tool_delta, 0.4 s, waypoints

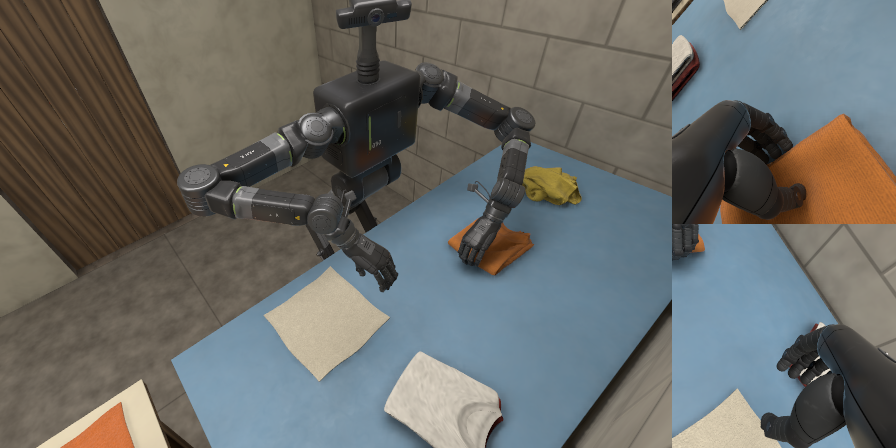R 29 730 572, 0 100 1, 92 0 -38, 47, tips 15 16 124, 21 78 126, 4 78 125, -13 78 122, -28 80 110. L 341 893 763, 5 100 4, 79 -6 60, 36, tips 15 -21 125, 21 -72 125, 4 -72 125, -13 -72 122, -28 -74 109. Base. Camera 1712, -6 69 72, 100 9 0

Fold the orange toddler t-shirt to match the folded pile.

R500500500500500500499t500500500m500500500r500499501l500500500 L500507502500500500486t500493499i500508500m500508500r500508500l500508500 B500500500
